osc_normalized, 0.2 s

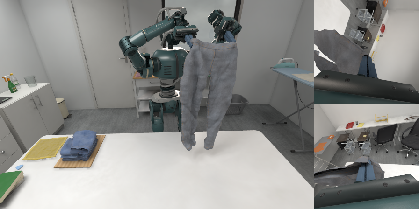R 484 -72 704, 84 -2 -53, -3 -100 -1, 2. L 490 145 706, 84 -3 -54, 54 -2 84, 2. Base. Camera 1175 -458 803, -85 25 -46, 30 95 -4

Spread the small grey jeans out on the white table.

[0.000, 0.000, 0.000, 0.000, 0.000, 0.000, 0.98, 0.000, 0.000, 0.000, 0.000, 0.000, 0.000, 1.00, 0.000, 0.000, 0.000]
